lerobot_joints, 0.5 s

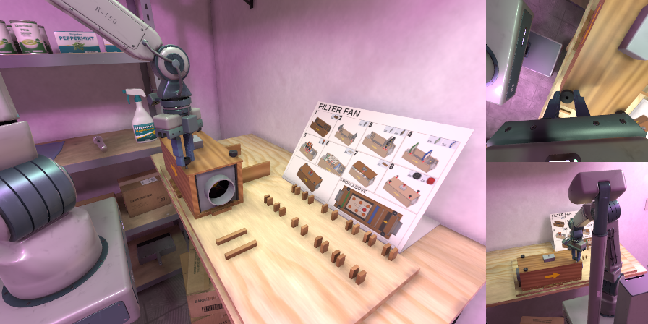R joints 54 -11 62 134 12 51 -118, 353 69 185, 0 0 -100, 88 47 0, 25. Torso joints 592. Base. Camera 210 -458 416, 46 78 -42, 85 -53 -4
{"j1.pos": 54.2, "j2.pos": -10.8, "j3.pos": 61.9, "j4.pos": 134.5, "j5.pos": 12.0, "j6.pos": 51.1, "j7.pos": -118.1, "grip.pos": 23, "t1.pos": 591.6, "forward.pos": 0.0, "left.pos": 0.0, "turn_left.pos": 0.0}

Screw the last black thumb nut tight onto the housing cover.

{"j1.pos": 54.5, "j2.pos": -9.9, "j3.pos": 62.9, "j4.pos": 134.9, "j5.pos": 11.2, "j6.pos": 49.9, "j7.pos": -117.1, "grip.pos": 0, "t1.pos": 591.5, "forward.pos": -0.1, "left.pos": 0.0, "turn_left.pos": 0.0}
